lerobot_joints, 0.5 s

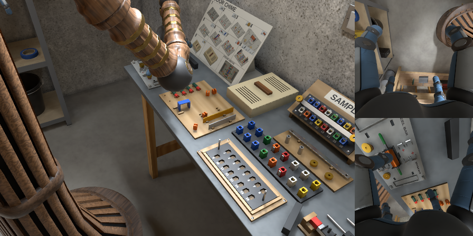R joints 29 33 -65 93 30 -104 136, 658 -73 77, 3 1 -100, -8 -100 -2, 138, tips 0 -83 179, 146 0 158, 0 75 179, -143 0 160. L joints 3 75 94 125 -75 -96 -15, 293 655 276, 0 0 -100, 39 -92 0, 195, tips 0 110 179, 110 0 179, 0 -110 179, -110 0 179. Torso joints 532. Base. Camera -300 -779 788, 61 43 -66, 57 -82 0
{"right_j1.pos": 28.5, "right_j2.pos": 33.0, "right_j3.pos": -64.8, "right_j4.pos": 92.7, "right_j5.pos": 30.1, "right_j6.pos": -103.6, "right_j7.pos": 135.6, "right_grip.pos": 71, "right_thumb_x.pos": 0.0, "right_thumb_y.pos": -82.6, "right_thumb_z.pos": 179.1, "right_index_x.pos": 145.6, "right_index_y.pos": 0.2, "right_index_z.pos": 157.6, "right_middle_x.pos": 0.1, "right_middle_y.pos": 75.5, "right_middle_z.pos": 179.1, "right_ring_x.pos": -143.3, "right_ring_y.pos": -0.1, "right_ring_z.pos": 160.1, "left_j1.pos": 2.7, "left_j2.pos": 74.7, "left_j3.pos": 93.7, "left_j4.pos": 125.3, "left_j5.pos": -75.2, "left_j6.pos": -95.8, "left_j7.pos": -15.1, "left_grip.pos": 100, "left_thumb_x.pos": 0.0, "left_thumb_y.pos": 109.8, "left_thumb_z.pos": 178.8, "left_index_x.pos": 109.8, "left_index_y.pos": 0.0, "left_index_z.pos": 178.8, "left_middle_x.pos": 0.0, "left_middle_y.pos": -109.8, "left_middle_z.pos": 178.8, "left_ring_x.pos": -109.8, "left_ring_y.pos": 0.0, "left_ring_z.pos": 178.8, "t1.pos": 532.2, "forward.pos": 0.0, "left.pos": 0.0, "turn_left.pos": 0.0}

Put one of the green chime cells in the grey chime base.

{"right_j1.pos": 38.5, "right_j2.pos": 28.4, "right_j3.pos": -64.5, "right_j4.pos": 97.6, "right_j5.pos": 25.7, "right_j6.pos": -107.2, "right_j7.pos": 139.1, "right_grip.pos": 52, "right_thumb_x.pos": 0.0, "right_thumb_y.pos": -65.8, "right_thumb_z.pos": 179.1, "right_index_x.pos": 146.4, "right_index_y.pos": 0.2, "right_index_z.pos": 157.9, "right_middle_x.pos": 0.1, "right_middle_y.pos": 52.6, "right_middle_z.pos": 179.1, "right_ring_x.pos": -145.8, "right_ring_y.pos": -0.1, "right_ring_z.pos": 157.7, "left_j1.pos": 2.7, "left_j2.pos": 74.7, "left_j3.pos": 93.7, "left_j4.pos": 125.3, "left_j5.pos": -75.2, "left_j6.pos": -95.8, "left_j7.pos": -15.1, "left_grip.pos": 100, "left_thumb_x.pos": 0.0, "left_thumb_y.pos": 109.8, "left_thumb_z.pos": 178.8, "left_index_x.pos": 109.9, "left_index_y.pos": 0.0, "left_index_z.pos": 178.8, "left_middle_x.pos": 0.0, "left_middle_y.pos": -109.9, "left_middle_z.pos": 178.8, "left_ring_x.pos": -109.9, "left_ring_y.pos": 0.0, "left_ring_z.pos": 178.8, "t1.pos": 532.4, "forward.pos": 0.0, "left.pos": 0.0, "turn_left.pos": 0.0}
